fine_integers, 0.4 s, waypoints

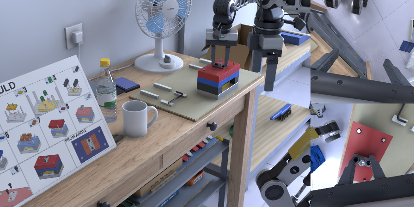R 352 -272 123, 0 0 -100, 99 -16 0, 36. L 339 219 282, 0 0 -100, 0 100 0, 110. Base. Camera 668 1279 754, -5 -89 -46, -100 5 0
35159,-27219,12281,23884,20387,14,3586,33881,21948,28227,-15,31411,1,11000,0,0,0

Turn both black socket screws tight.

35166,-27195,12290,27552,15067,20,2852,33876,21956,28248,-13,31405,-1,11000,-16,6,-1
